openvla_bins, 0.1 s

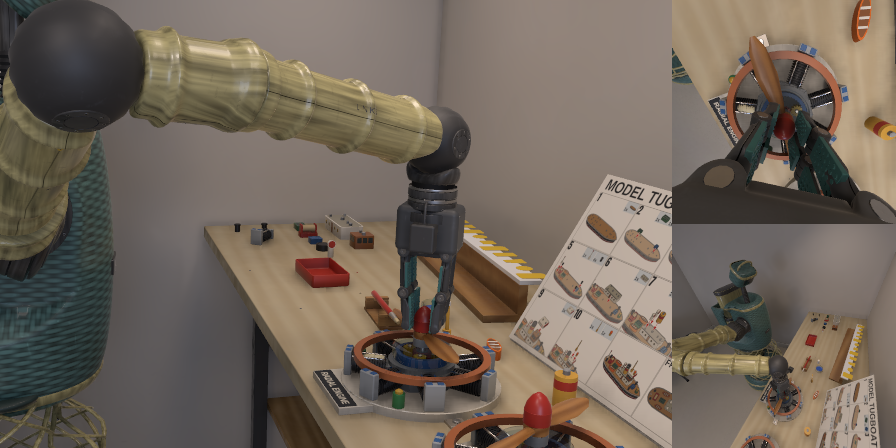R 118 119 1123, -4 98 22, 94 11 -31, 24. Camera 457, 4 -98 -21

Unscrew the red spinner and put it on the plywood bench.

128 128 128 130 89 120 42
